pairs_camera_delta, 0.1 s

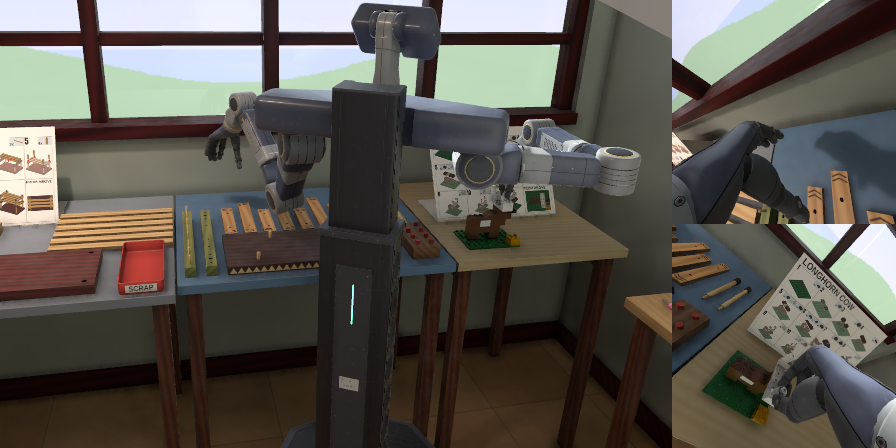R 487 -91 1874, -2 92 38, -21 -38 90, 4, tips 15 32 124, 16 58 126, 7 45 63, -10 43 56, -22 41 51. L -341 -200 2062, -3 92 39, 68 30 -66, 96, tips 15 12 123, 21 -106 124, 4 -106 125, -13 -107 122, -28 -104 102. Base. Camera 804, 3 -92 -39

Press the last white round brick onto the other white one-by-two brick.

R: position x=+0 y=+1 z=+0 rotation rx=-1.2 ry=+0.5 rz=-0.5 grip=-4 thumb thumb_x=+2 thumb_y=+12 thumb_z=-3 index index_x=+2 index_y=-12 index_z=-4 middle middle_x=+0 middle_y=+0 middle_z=+1 ring ring_x=+0 ring_y=+0 ring_z=+0 little little_x=+1 little_y=-1 little_z=+0 | L: position x=+0 y=+0 z=+0 | base forward=+0 left=+0 turn_left=+0.0
